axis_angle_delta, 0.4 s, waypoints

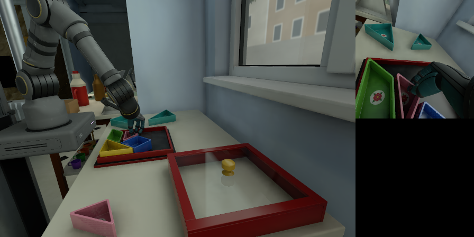R 374 -65 836, -28 15 -95, 67 74 -8, 0, tips 12 33 104, 16 45 105, 3 45 105. Base. Camera 438 -730 1089, 16 94 -29, 98 -18 -5

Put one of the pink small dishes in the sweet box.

position: -0.6 -1.4 0.0; rotation: -0.95 0.31 -0.11 0.1; gripper: 0.0; thumb: 0.1 1.5 -0.6; index: 0.0 -1.0 -0.4; middle: 0.1 -0.6 -0.3
base: 0.0 0.1 0.0
